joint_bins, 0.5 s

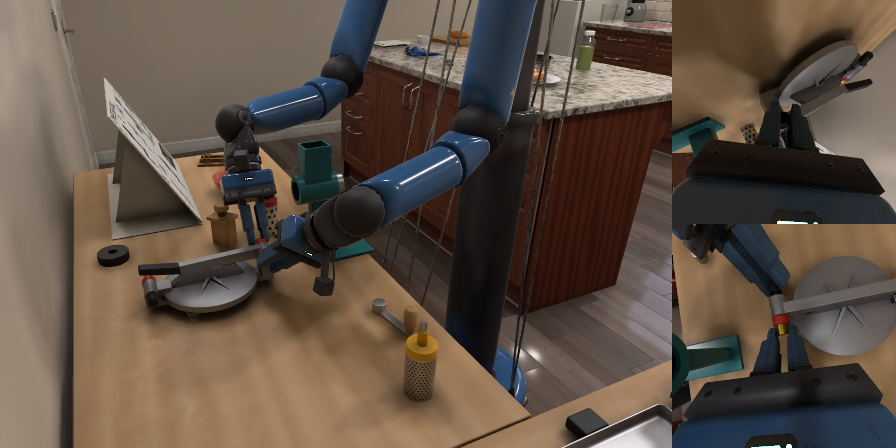R joints -25 21 69 32 -74 114, 523 118 71, 3 57 -82, 100 -5 0, 15. L joints 21 3 84 52 -78 -133, 525 203 66, 44 -65 -62, 81 -1 59, 16. Torso joints 814. Base. Camera 738 968 532, -36 -82 -45, -91 41 -1

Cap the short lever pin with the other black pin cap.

127 129 126 128 129 128 0 124 128 129 126 129 131 0 128 128 128 128
